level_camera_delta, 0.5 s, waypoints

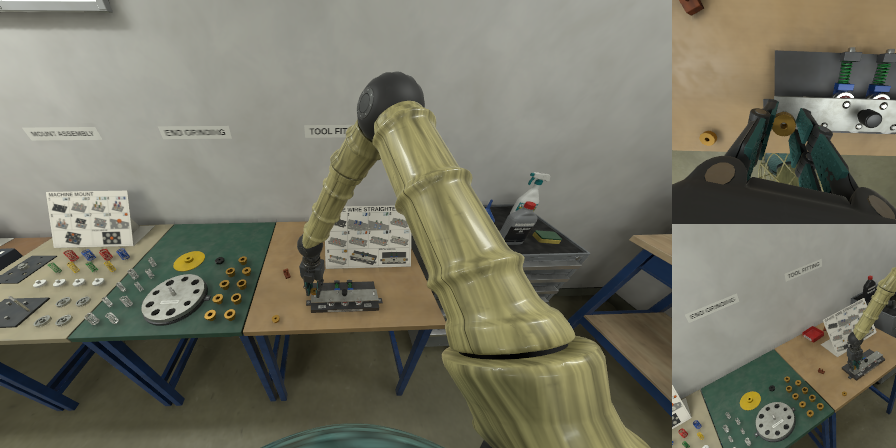R -86 725 571, 0 100 0, 98 0 -22, 27. Base. Head -17 36. Camera 1698, 0 58 81, 100 0 0

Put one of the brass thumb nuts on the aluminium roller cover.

R501510501500500500491 B500500500 E501500
